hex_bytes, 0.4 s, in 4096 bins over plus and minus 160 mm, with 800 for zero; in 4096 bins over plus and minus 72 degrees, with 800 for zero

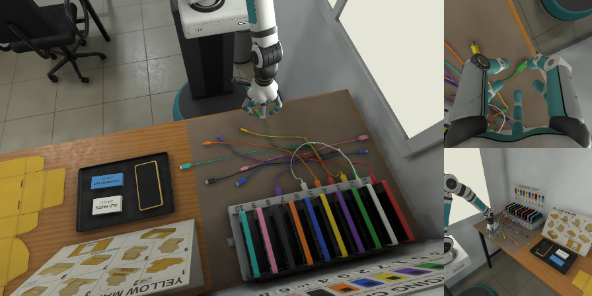R 133 733 467, 7 99 -10, 96 -3 29, 62, tips 0 -39 147, 37 -12 147, 23 31 147, -23 31 147, -37 -12 147. Base. Camera 1599, -2 92 39, 100 2 0

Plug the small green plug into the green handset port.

7BB82A8FA8047FC8729BC800800800800800800800800800800800800800800800800800800
